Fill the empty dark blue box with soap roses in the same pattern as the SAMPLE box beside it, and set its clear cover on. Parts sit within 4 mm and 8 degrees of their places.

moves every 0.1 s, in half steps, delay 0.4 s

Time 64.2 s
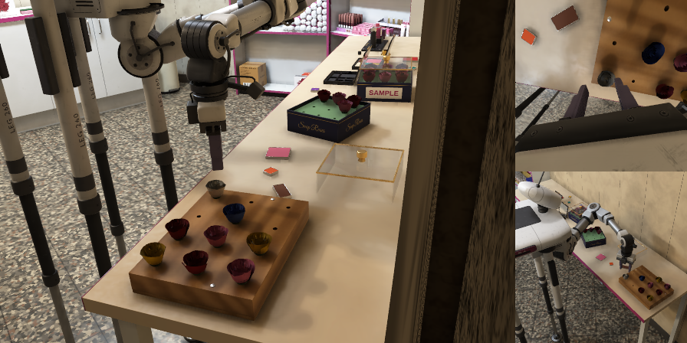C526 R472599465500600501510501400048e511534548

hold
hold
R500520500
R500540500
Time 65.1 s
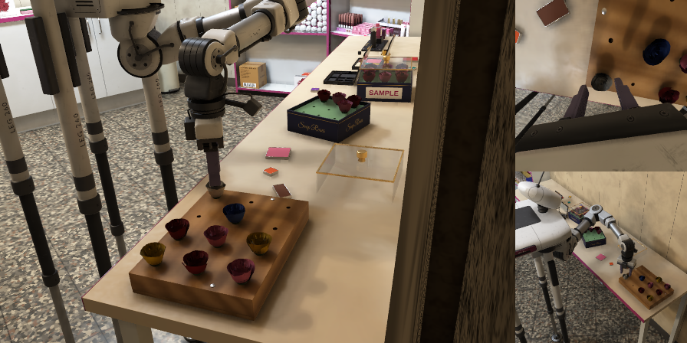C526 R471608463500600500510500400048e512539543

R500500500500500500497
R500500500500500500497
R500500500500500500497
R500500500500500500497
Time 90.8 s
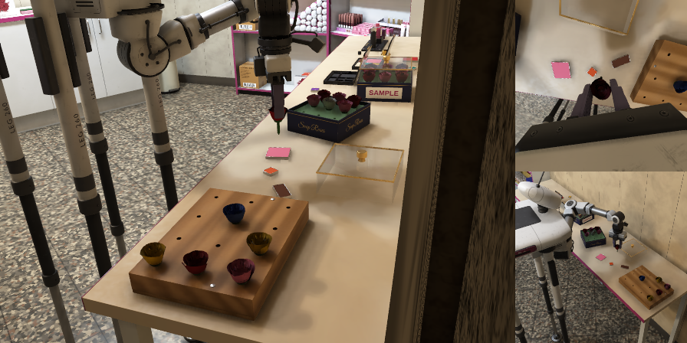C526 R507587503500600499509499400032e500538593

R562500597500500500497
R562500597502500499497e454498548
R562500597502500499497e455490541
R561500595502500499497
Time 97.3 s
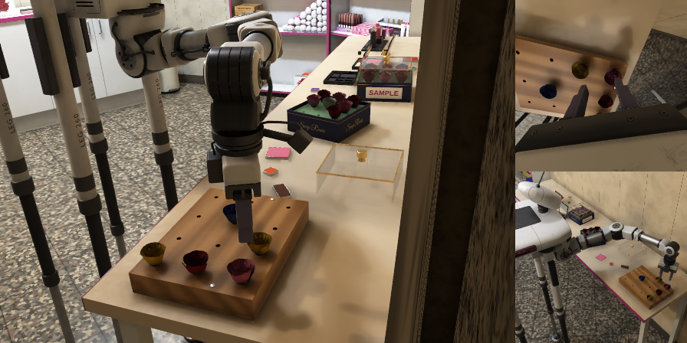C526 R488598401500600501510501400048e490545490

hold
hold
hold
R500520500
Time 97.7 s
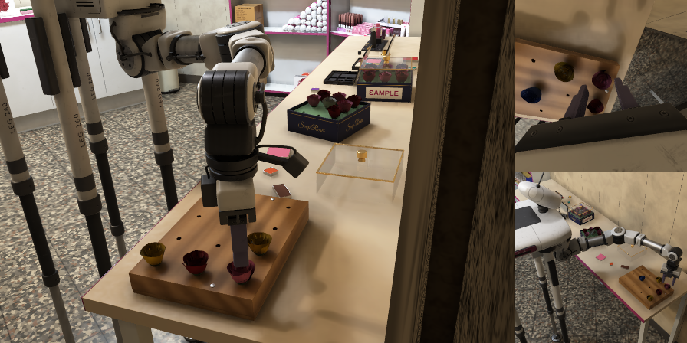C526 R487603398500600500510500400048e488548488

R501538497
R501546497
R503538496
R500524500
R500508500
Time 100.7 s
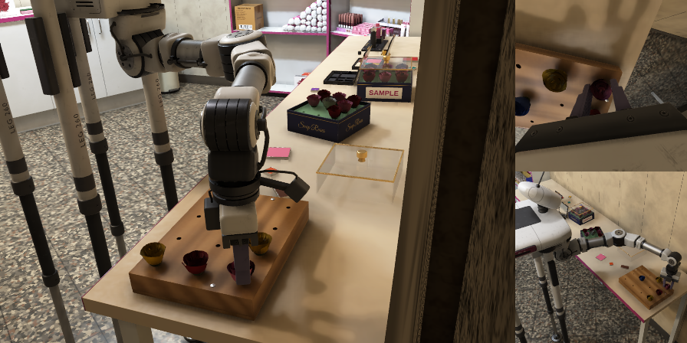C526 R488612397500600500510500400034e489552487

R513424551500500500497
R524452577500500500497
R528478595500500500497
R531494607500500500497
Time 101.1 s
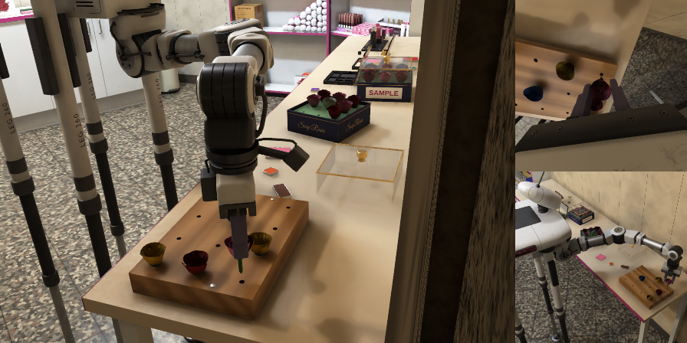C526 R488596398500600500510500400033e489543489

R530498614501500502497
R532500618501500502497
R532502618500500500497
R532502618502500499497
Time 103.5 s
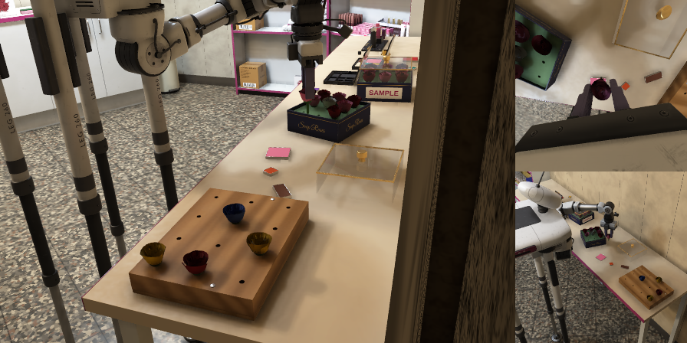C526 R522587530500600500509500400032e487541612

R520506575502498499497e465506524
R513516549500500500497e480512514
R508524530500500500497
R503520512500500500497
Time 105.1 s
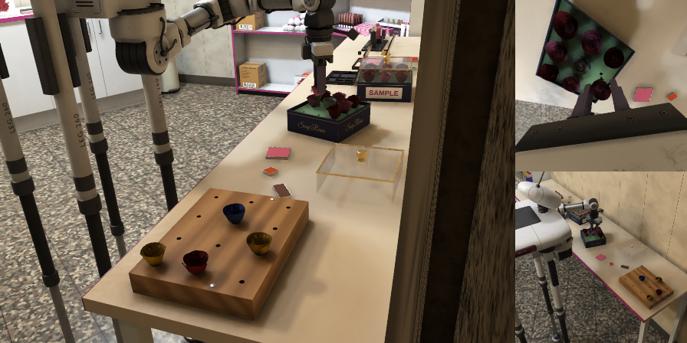C526 R532598565500600500510500400032e468547628

R500520500
hold
hold
hold
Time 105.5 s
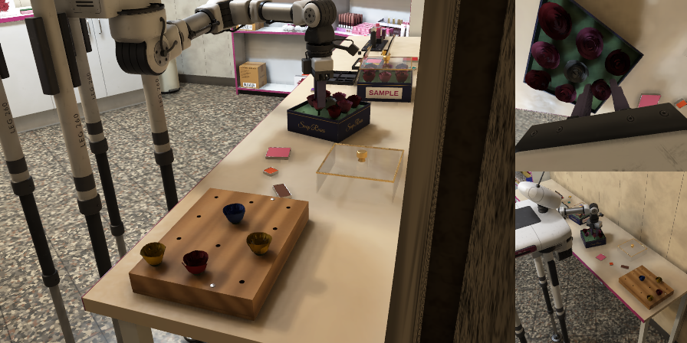C526 R532606565500600500510500400032e468551628

hold
hold
hold
R500478500
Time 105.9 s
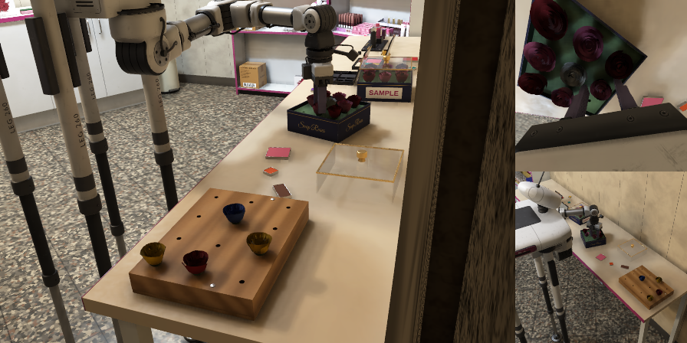C526 R532609565500600500510500400048e468552628

R499456498
R494440487
R488444470
R480462450
R474484431
R467496412
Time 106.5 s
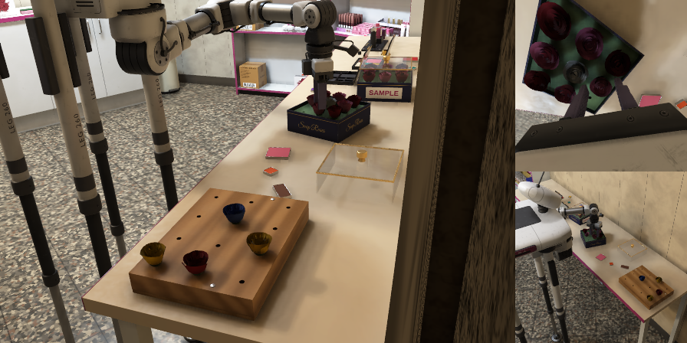C526 R532605565500600500510500400048e468550628

R462500396
R459500391
R458502389
R459500391
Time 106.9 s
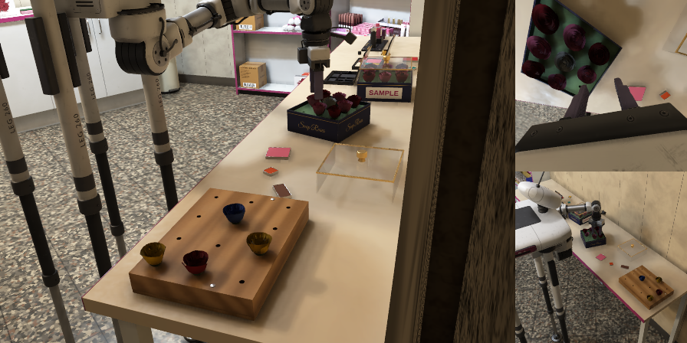C526 R528597556500600500510500400048e472545625

R458500389
R457500392
R456500390
R457500392
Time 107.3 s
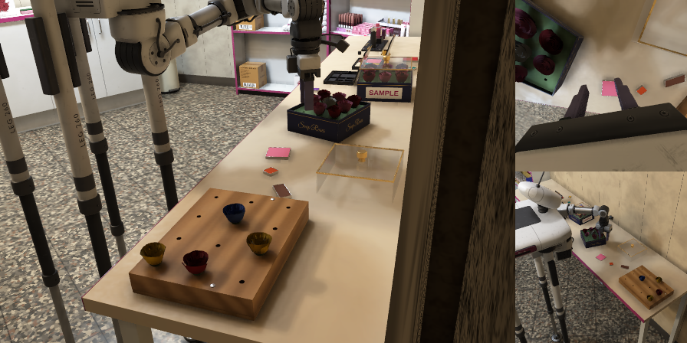C526 R520597534500600501510501400048e483542616

R459500391
R459500391
R458500389
R456500390
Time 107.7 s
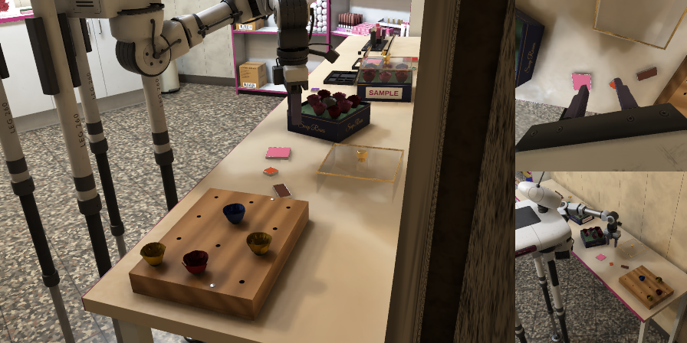C526 R512597512500600501510501400048e496539601

R457500392
R457500392
R457498392
R457500392
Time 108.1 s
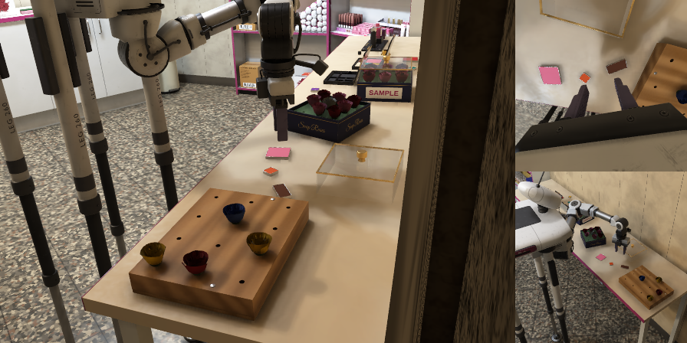C526 R503597490500600501510501400048e506536580

R457500392
R456500390
R457500392
R457500392
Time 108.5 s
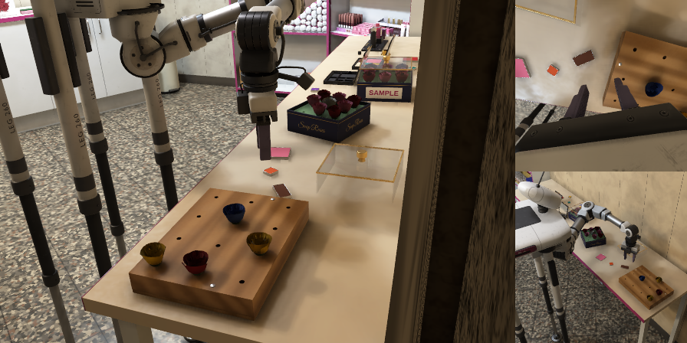C526 R495597468500600501510501400048e510535556

R457500392
R457500392498500501500
R458500394
R460500397
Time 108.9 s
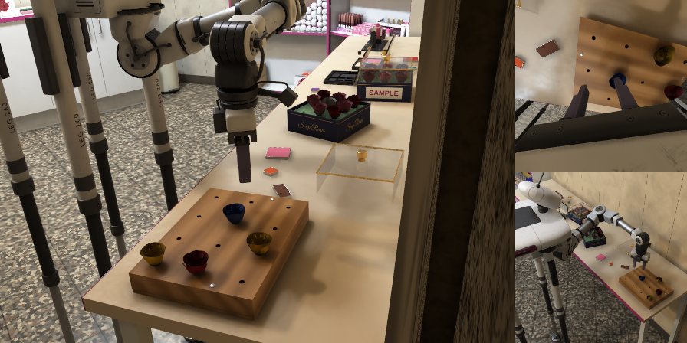C526 R486597446500600501510501400048e509535532

R462500401
R468510415
R475520434
R486530460
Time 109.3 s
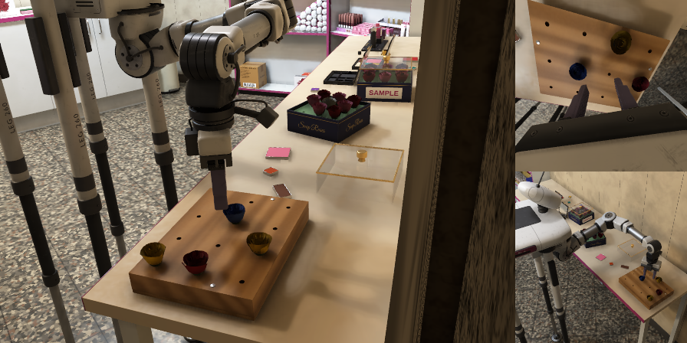C526 R478597424500600501510501400048e502537510

R495532480
R499522494
hold
R500500500
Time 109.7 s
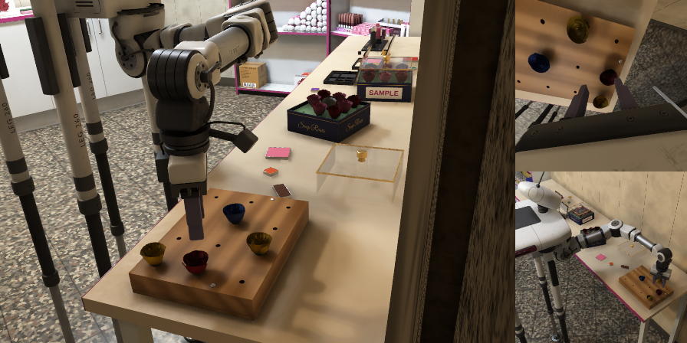C526 R471599406500600500510501400048e492540494

hold
R500504500
R500520500
R500538500
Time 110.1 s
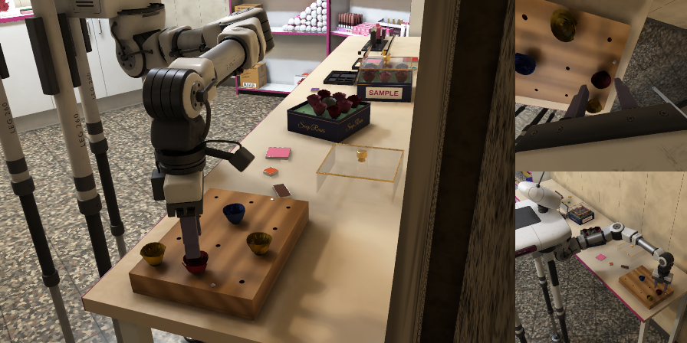C526 R470603404500600500510500400048e491542491

R501544502
R500540500
R500522500
R500508500
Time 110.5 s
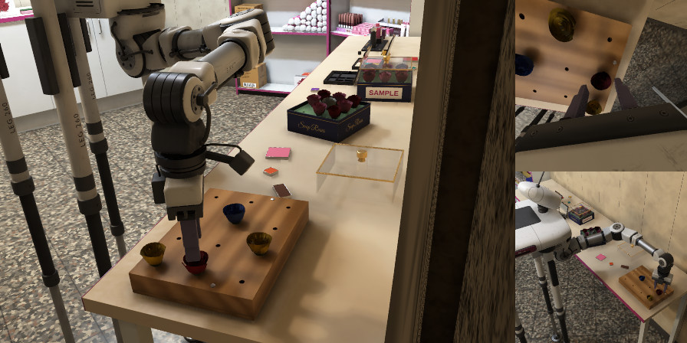C526 R470605404500600500510500400048e491543491

hold
R500500500500500500497
R500500500500500500497
R500500500500500500497
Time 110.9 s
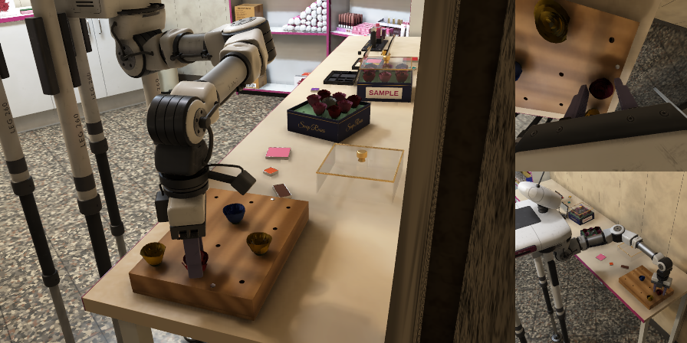C526 R470612404500600500510500400048e491547491

R500500500500500500497
hold
R500500500500500500497
R500500500
R500500500500500500497
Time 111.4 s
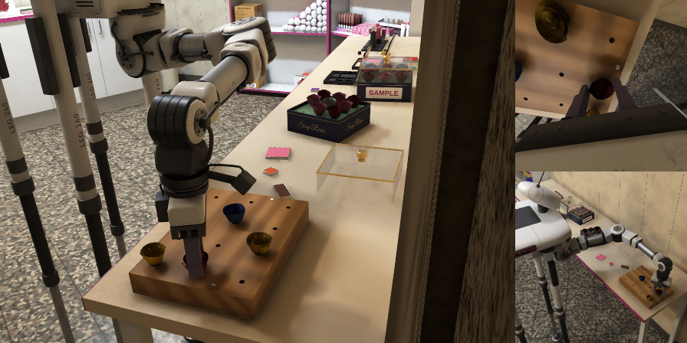C526 R470612404500600500510500400041e492547491

hold
R500500500500500500497
R500500500500500500497
R500500500500500500497
R500488500500500500497
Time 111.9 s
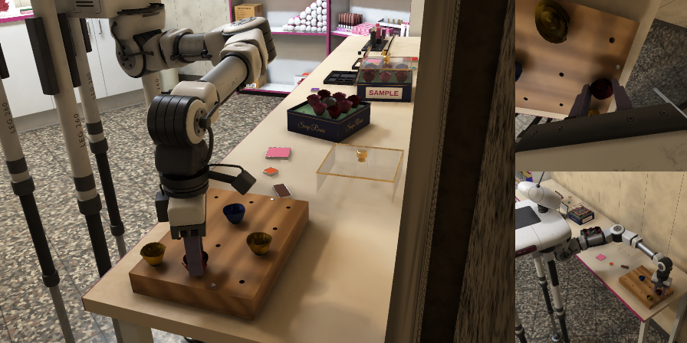C526 R470612404500600500510500400037e491547491

R500466500500500500497
R500438500500500500497
R501416502500500500497
R504410513500500500497
R508414531500500500497
R518434556500500500497
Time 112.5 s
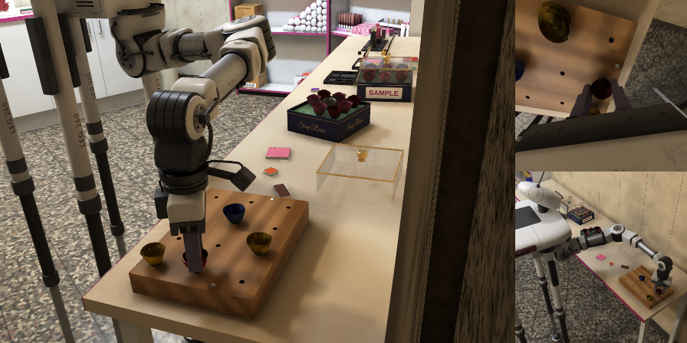C526 R470608404500600500510500400034e491544491

R524460577500500500497
R531484594500500500497
R534496604503500501497
R535500610503500501497
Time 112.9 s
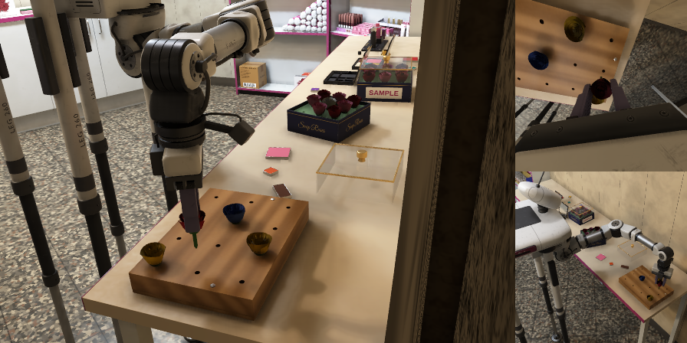C526 R471590408500600500510500400033e493535497

R536502612500500500497
R536502612500500500497
R536500612500500500497
R536500612503500501497
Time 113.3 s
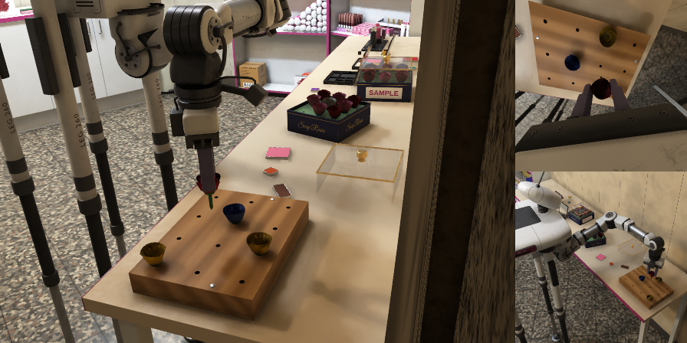C526 R477587427500600500510500400032e503532516

R536500612503500501497
R536502612503500501497
R536502612500500500497
R536502612500500500497
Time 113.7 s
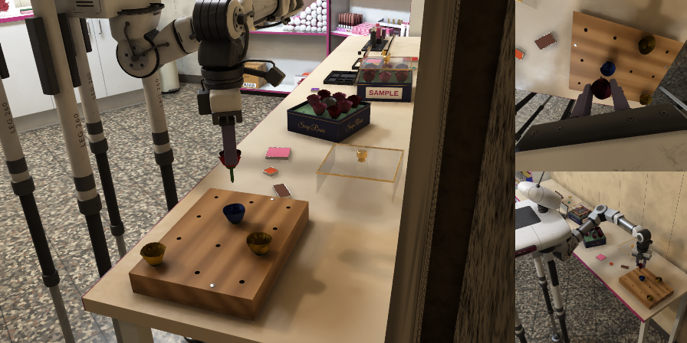C526 R483587447500600499510499400032e508531534

R536500612500500500497
R535500610502500499497e473508615
R536500612503500501497e466510614
R536500612503500501497
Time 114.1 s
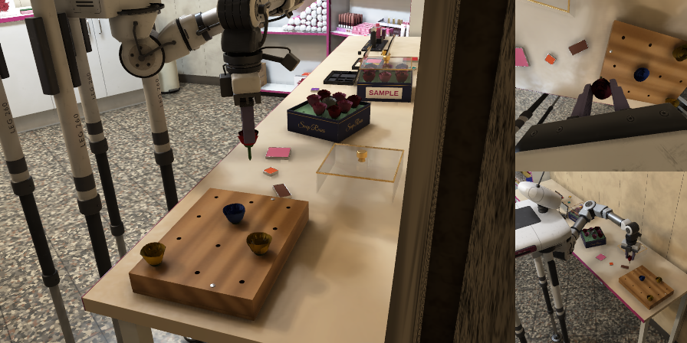C526 R490587470500600500510500400032e509532558

R536500612501500502497
R535502610500500500497
R535502610502500499497
R533500611502500499497
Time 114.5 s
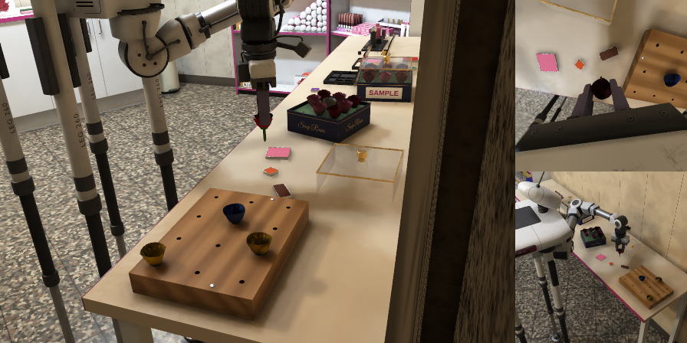C526 R497587492500600500510500400032e504534582

R534500612502500499497
R536500612500500500497e419500576
R536500612500500500497e413484568
R535498610502500499497e419492558
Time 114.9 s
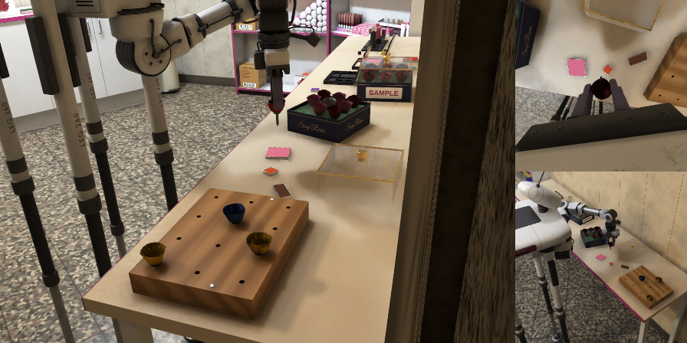C526 R504587514500600499510499400032e494540604

R533500611502500499497e430514549
R533502611501500502497e428502543
R534500608500500500497e428484534
R530500596502500499497e440486527
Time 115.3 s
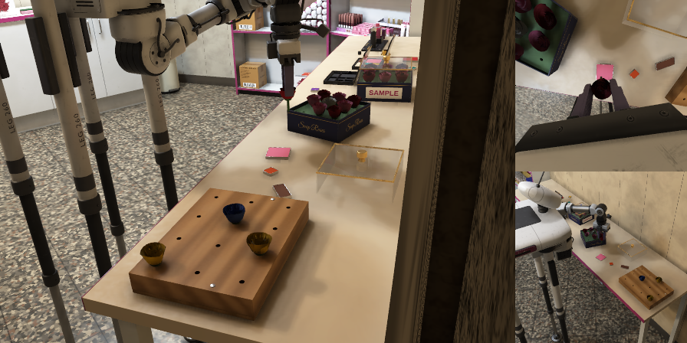C526 R511587537500600499510499400032e478541620

R524502579502500499497
R519510558500500500497
R510520535500500500497
R504522518502500499497
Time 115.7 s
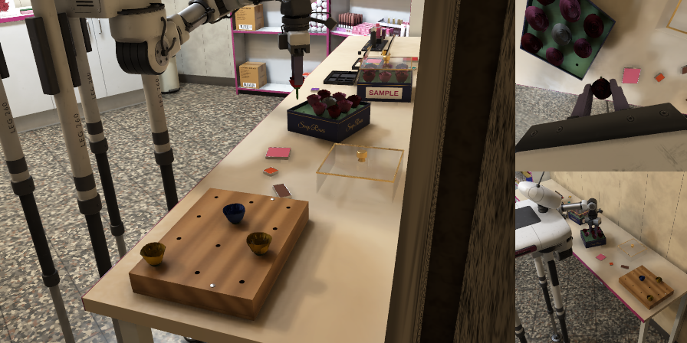C526 R518587559500600499509499400031e462541629

R503514505502500499497
R501504502500500500497
R500500500500500500497
R500500500500498500497
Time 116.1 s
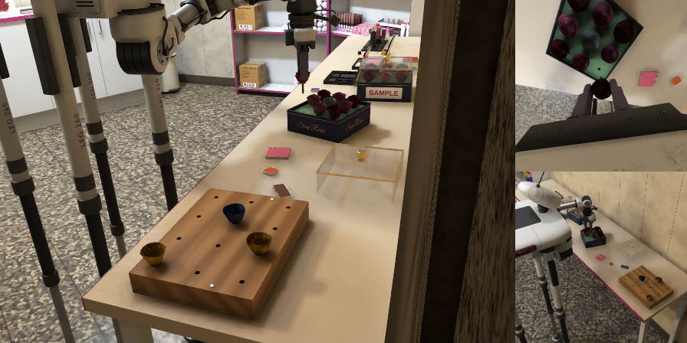C526 R522589572500600499509499400031e456543633

R499500498500500500497
R499500498500500500497
R500502500500500500497
R502520499500500500497
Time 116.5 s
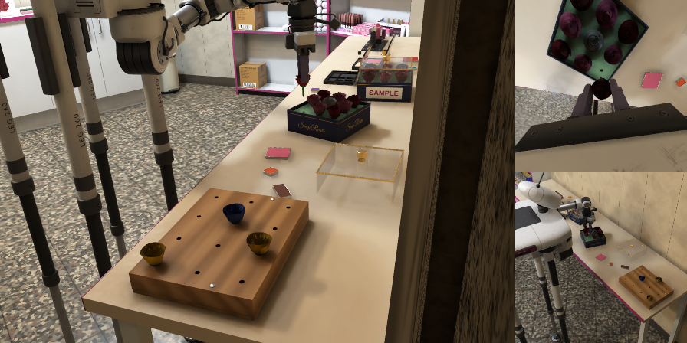C526 R522591573500600500509500400031e456544633

R502540499500500500497
R502552499500500500497
R500554500500500500497
R500550500500500500497
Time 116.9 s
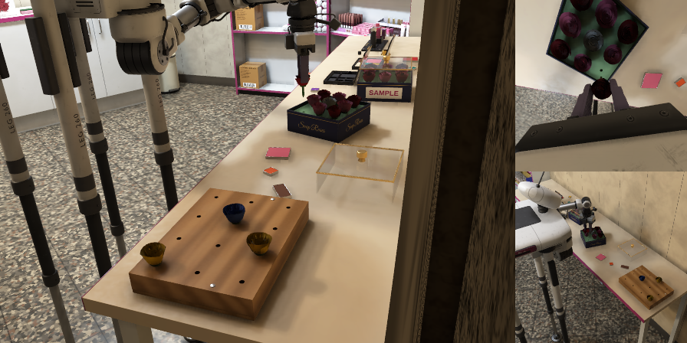C526 R522591573500600500510500400031e456544633

R500544500500500500497
R500536500500500500497
R500530500500500500516
R500518500
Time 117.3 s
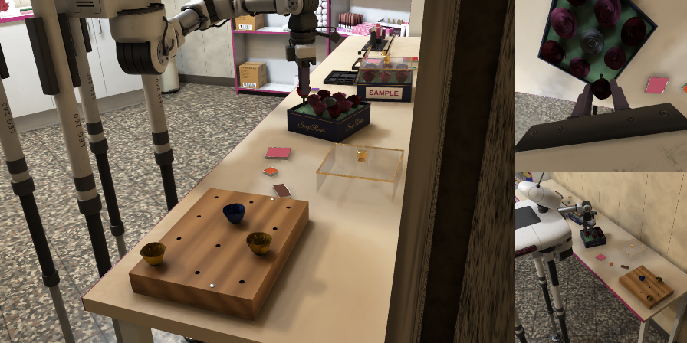C526 R522600573500600500509500400031e456549634

R500508500
hold
hold
hold
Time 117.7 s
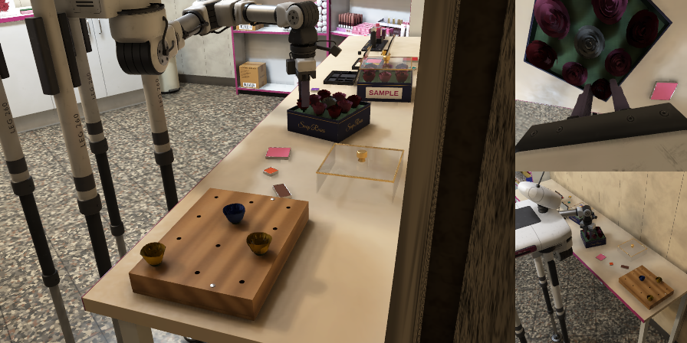C526 R522609573500600500509500400031e456553634

R500478500
R499456498
R502438490
R507438477
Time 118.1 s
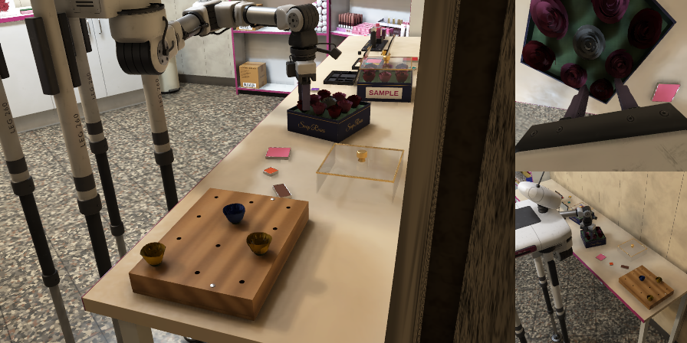C526 R522609573500600500509500400047e456553634

R514452456500498500500
R522474434500496500500
R528490414500492500500
R530498401500490500500
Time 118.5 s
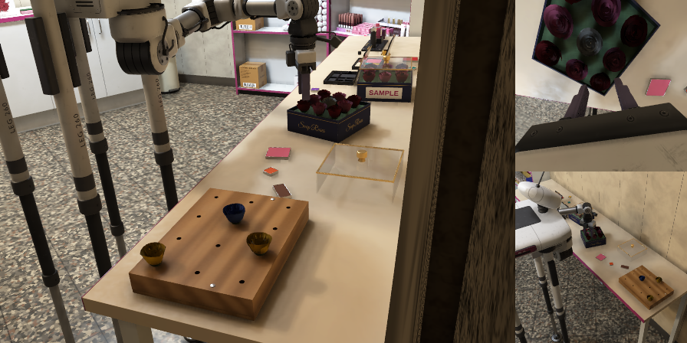C526 R522600571500600500509500400047e457549633

R531500394500488500500
R532500391500488500500
R532500391500488500500
R532502391499490498500
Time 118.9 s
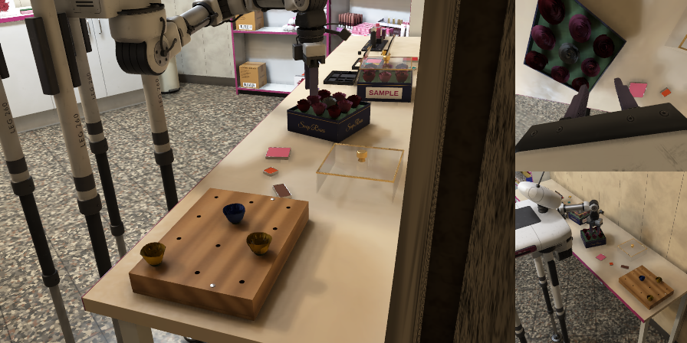C526 R528595555500600500514500401047e472543625

R533500393497490499500
R533500393497488499500
R533500393500488500500
R532500391500490500500
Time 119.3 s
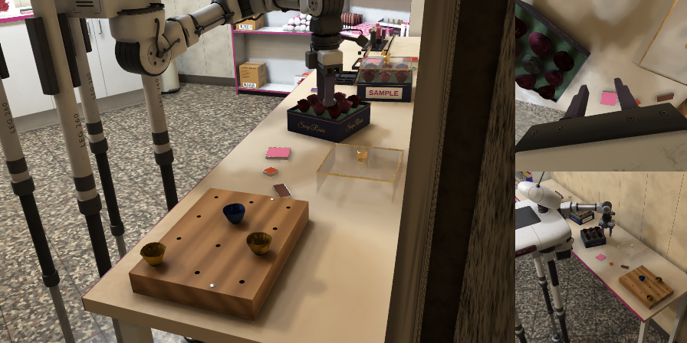C526 R533595536499600501522501402047e485541614

R531500394500490500500
R529502402499488498500
R525504417499488498500
R521508437499488498500
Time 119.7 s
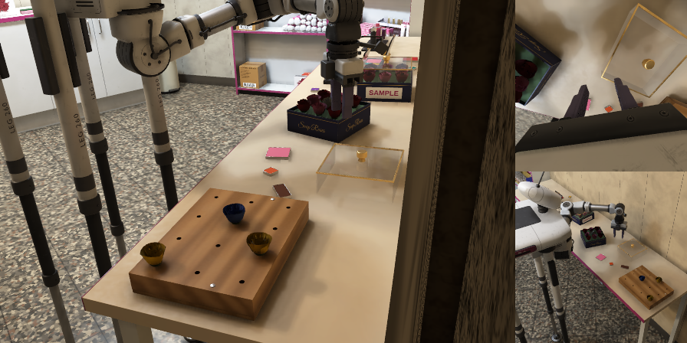C526 R541595511499600500530501405047e502540591

R514518460500492500500
R508526479500494500500
R503522492
hold
